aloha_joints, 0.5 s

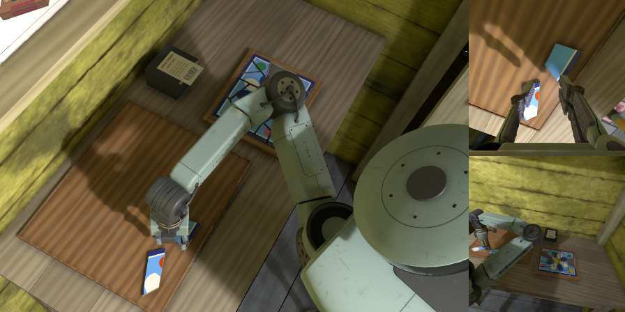R joints 31 109 -76 128 -66 89 143, 508 213 70, 0 -1 -100, -70 -72 1, 45. Torso joints 563. Base. Camera 172 477 1267, 29 -39 -87, -70 -71 9
[0.548, 1.908, -1.321, 2.232, -1.149, 1.558, 2.494, 0.37, 0.563, 0.000, 0.000, 0.000]

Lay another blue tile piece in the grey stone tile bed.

[0.333, 1.917, -1.416, 2.147, -1.198, 1.510, 2.712, 0.37, 0.562, 0.000, 0.000, 0.000]
